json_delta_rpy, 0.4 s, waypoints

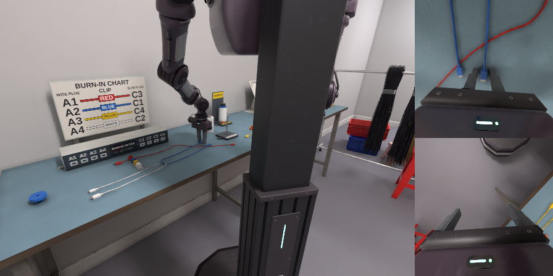R 348 -424 894, 0 0 -100, 42 91 0, 110. L 510 100 794, 0 0 -100, 80 60 0, 29. Base. Camera -533 278 1230, 91 -18 -37, -20 -98 -1

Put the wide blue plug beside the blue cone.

{"right": {"position": {"x": -0.1, "y": 0.0, "z": 0.1}, "rotation": {"roll": -0.1, "pitch": 0.0, "yaw": 0.0}}, "left": {"position": {"x": 0.0, "y": -0.4, "z": 0.2}, "grip": 0.00}, "base": {"forward": -0.2, "left": 0.0, "turn_left": 0.0}}
